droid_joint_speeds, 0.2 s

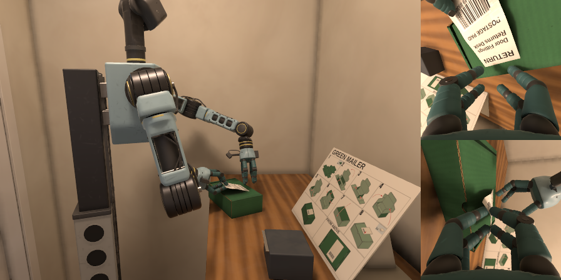R joints 11 19 -84 108 -54 -79 85, 364 25 892, 91 10 -39, 39 4 92, 0, tips 18 -11 129, 19 5 128, -19 5 129, -19 -9 129. L joints 71 28 -94 80 97 -57 -64, 486 27 892, -8 -43 -90, 31 85 -43, 39, tips 18 36 134, 19 -19 131, -19 -19 131, -19 19 131. Torso joints 780. Base. Camera 19 -887 1260, 30 94 -19, 95 -31 -1

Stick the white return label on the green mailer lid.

[0.00, 0.00, 0.00, 0.00, 0.00, 0.00, 0.00, 1.00, 0.000, 0.006, -0.001, 0.000, -0.008, 0.001, 0.000, -0.006, 0.002, 0.000, 0.000, 0.000, 0.07, 0.16, -0.01, 0.38, -0.10, 0.00, 0.27, 0.75, -0.001, -0.071, -0.010, 0.000, 0.000, 0.000, 0.000, 0.000, 0.000, 0.000, 0.000, 0.000, 0.001, 0.000, 0.000, 0.00]
